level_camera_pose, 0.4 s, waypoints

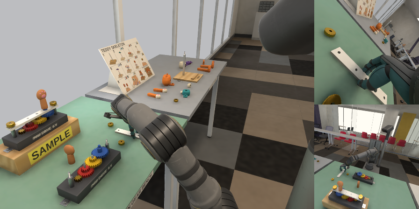R -89 536 803, 0 100 0, 42 0 91, 22, tips 13 21 105, 20 55 105, 5 55 105. Base. Camera 548, 0 44 90, 100 0 0
R478634451500600500542500591022t500500500i500500500m500500500 B500500500

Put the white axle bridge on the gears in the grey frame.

R478632451500600500542500591007t502519494i499490498m499491497
